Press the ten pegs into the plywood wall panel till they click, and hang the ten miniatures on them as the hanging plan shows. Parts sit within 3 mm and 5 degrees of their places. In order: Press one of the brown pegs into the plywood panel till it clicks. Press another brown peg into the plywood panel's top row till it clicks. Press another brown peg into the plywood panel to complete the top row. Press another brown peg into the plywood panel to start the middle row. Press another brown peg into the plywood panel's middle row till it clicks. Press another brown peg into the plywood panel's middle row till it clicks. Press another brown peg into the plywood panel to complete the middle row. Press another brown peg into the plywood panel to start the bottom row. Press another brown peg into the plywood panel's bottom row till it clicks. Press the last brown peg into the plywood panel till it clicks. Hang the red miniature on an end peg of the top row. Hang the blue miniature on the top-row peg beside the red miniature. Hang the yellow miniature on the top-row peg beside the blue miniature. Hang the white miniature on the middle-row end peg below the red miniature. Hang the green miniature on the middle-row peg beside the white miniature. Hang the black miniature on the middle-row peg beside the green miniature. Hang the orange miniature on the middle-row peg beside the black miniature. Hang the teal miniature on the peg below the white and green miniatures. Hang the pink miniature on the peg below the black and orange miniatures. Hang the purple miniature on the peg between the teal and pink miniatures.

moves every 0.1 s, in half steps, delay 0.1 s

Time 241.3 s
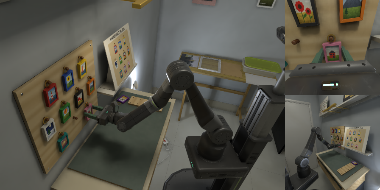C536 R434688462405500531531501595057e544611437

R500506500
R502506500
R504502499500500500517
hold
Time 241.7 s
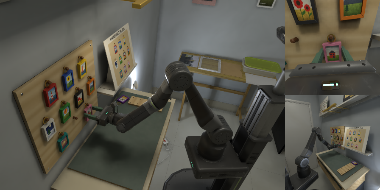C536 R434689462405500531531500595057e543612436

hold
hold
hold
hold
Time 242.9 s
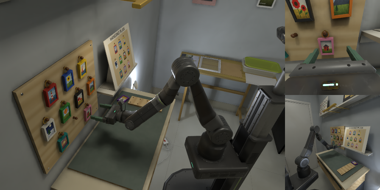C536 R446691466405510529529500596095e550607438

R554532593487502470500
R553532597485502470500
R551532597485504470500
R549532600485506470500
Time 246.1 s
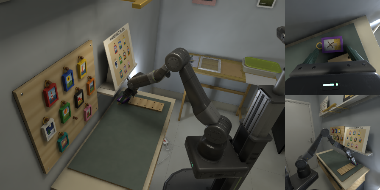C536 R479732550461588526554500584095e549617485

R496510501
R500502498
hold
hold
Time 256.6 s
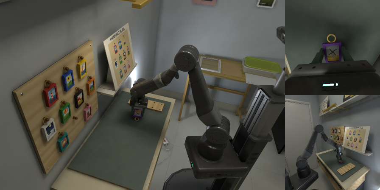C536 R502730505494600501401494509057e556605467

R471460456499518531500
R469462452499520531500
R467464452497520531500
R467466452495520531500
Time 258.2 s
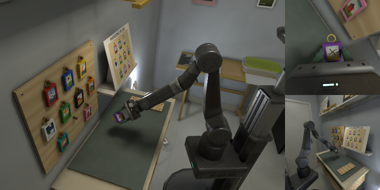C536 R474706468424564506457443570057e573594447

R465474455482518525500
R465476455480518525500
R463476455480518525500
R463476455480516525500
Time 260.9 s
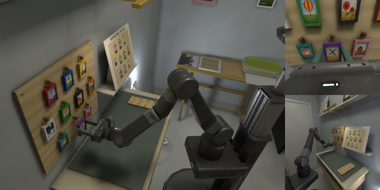C536 R432687433405500530530500595057e546612423

hold
R491500505500500502500
R477500510499500504500
R473498510
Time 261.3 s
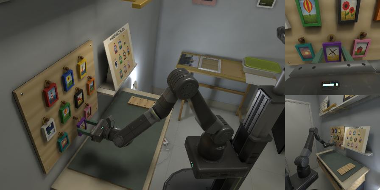C536 R432687433405500530530500595057e545613423

R477498510
R485500506
R492502503
R498504502
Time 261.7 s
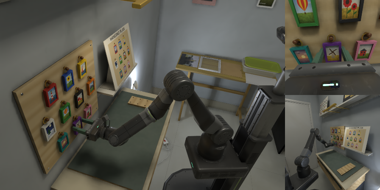C536 R426688435405499530530501595057e542615424

R500506502
hold
R502502500500500500517
hold
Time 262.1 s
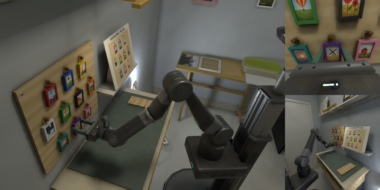C536 R426689435405499530530501595057e541616424

hold
hold
R502498502
hold
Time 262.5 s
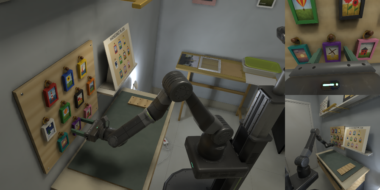C536 R426689435405499530530501595074e541616424

hold
R516498496
R533498491
R551498486
R560498483
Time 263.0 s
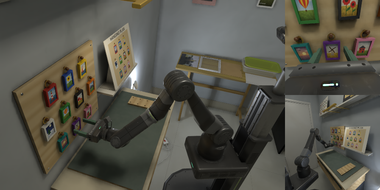C536 R430689434405499530530501595074e542615423

R571500477500502498500
R581498476
R587498475498502502500
R585498475
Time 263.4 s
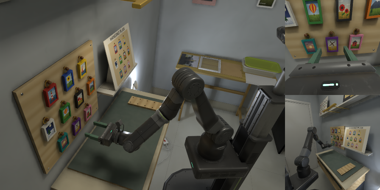C536 R446689429405500531531501595074e550610420

R577498476
R568498480
R554500486502500500500
R541500490
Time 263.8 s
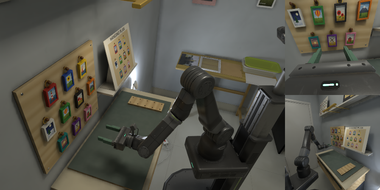C536 R461689424405499531531501595074e558606417

R525498494
R516498496500498500500
R508498499
hold
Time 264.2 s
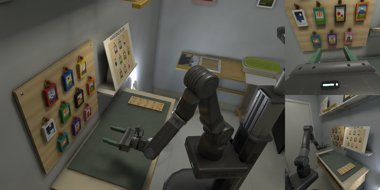C536 R466689423405499530530500595074e561604416

hold
hold
hold
hold
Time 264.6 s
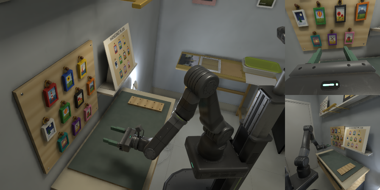C536 R466689423405499530530500595074e561604416

hold
hold
hold
hold
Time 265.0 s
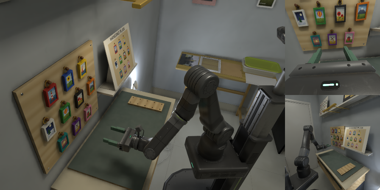C536 R466689423405499530530500595074e561604416

done
